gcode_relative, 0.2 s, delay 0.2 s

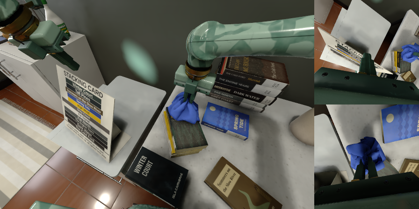R 515 -55 881, 0 0 -100, -29 -96 0, 9. L 491 310 1004, 29 -20 -93, -6 -98 19, 0. Base. Head 9 52. Camera 200 12 1235, 61 9 -78, 15 -99 0

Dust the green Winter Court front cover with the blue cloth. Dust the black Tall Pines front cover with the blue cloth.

T1 G91 G1 X-0.3 Y0.0 Z-8.0 A0.0 B0.0 C0.0 S4.7
